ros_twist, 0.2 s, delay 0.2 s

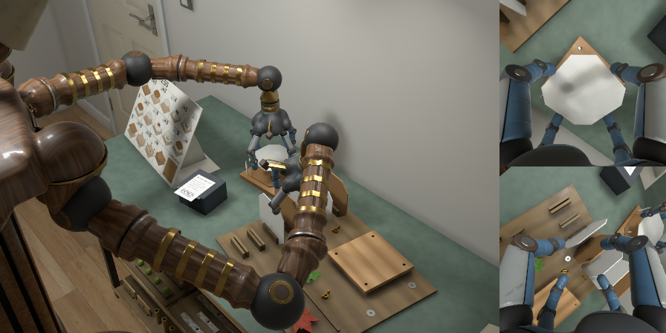R 630 -302 190, 3 40 -92, 100 3 5, 97, tips 0 -58 179, 58 0 179, 0 58 179, -58 0 179. L 817 -14 94, -2 -6 -100, -100 0 2, 137, tips 0 80 179, 78 0 179, 0 -76 179, -78 1 179. Base. Camera -179 -1156 1193, 49 63 -60, 76 -64 -5

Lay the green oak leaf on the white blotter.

right_twist: {linear: {x: -0.061, y: -0.114, z: -0.116}, angular: {x: -0.32, y: 0.25, z: -0.49}}
right_gripper: {position: 0.097}
right_thumb: {thumb_x: 0.000, thumb_y: 0.000, thumb_z: 0.000}
right_index: {index_x: 0.000, index_y: 0.000, index_z: 0.000}
right_middle: {middle_x: 0.000, middle_y: 0.000, middle_z: 0.000}
right_ring: {ring_x: 0.000, ring_y: 0.000, ring_z: 0.000}
left_twist: {linear: {x: 0.001, y: 0.002, z: 0.000}, angular: {x: 0.00, y: 0.00, z: 0.00}}
left_gripper: {position: 0.122}
left_thumb: {thumb_x: 0.000, thumb_y: 0.000, thumb_z: 0.000}
left_index: {index_x: 0.000, index_y: 0.000, index_z: 0.000}
left_middle: {middle_x: 0.000, middle_y: 0.000, middle_z: 0.000}
left_ring: {ring_x: 0.000, ring_y: 0.000, ring_z: 0.000}
cmd_vel: {linear: {x: 0.000, y: 0.000}, angular: {z: 0.00}}
